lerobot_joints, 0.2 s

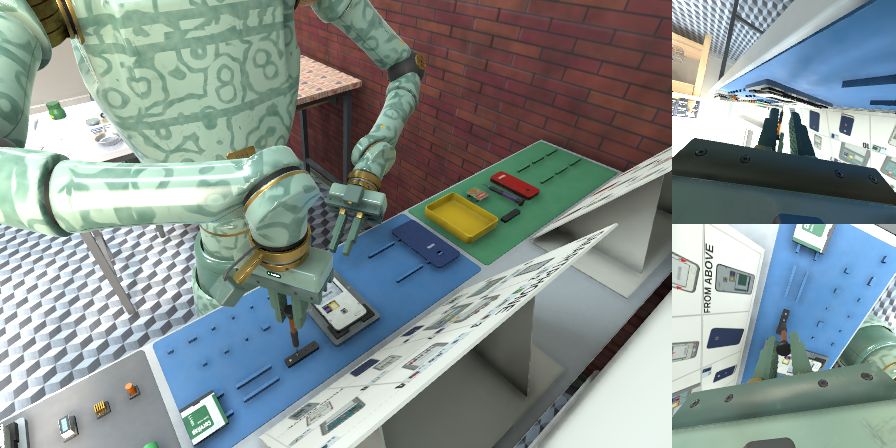R joints 76 23 -84 85 105 -105 -28, 500 -103 113, 0 -1 -100, -85 -53 0, 17. L joints 23 49 -65 113 36 -16 8, 380 73 50, 46 -76 -46, 86 51 1, 16. Torso joints 370. Base. Camera 793 -236 542, -62 45 -64, 59 80 -1
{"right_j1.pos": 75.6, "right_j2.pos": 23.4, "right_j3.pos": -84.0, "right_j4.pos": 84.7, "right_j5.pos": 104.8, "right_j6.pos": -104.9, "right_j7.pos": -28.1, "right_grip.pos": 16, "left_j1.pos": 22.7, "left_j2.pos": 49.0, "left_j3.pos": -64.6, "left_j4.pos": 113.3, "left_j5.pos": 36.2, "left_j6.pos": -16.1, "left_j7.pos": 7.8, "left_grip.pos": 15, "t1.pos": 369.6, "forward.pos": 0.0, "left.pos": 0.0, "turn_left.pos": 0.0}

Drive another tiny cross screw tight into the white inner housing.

{"right_j1.pos": 76.2, "right_j2.pos": 23.3, "right_j3.pos": -84.0, "right_j4.pos": 85.0, "right_j5.pos": 105.5, "right_j6.pos": -105.4, "right_j7.pos": -27.6, "right_grip.pos": 0, "left_j1.pos": 22.7, "left_j2.pos": 49.0, "left_j3.pos": -64.7, "left_j4.pos": 113.3, "left_j5.pos": 36.2, "left_j6.pos": -16.1, "left_j7.pos": 7.8, "left_grip.pos": 15, "t1.pos": 369.6, "forward.pos": 0.2, "left.pos": 0.0, "turn_left.pos": 0.0}
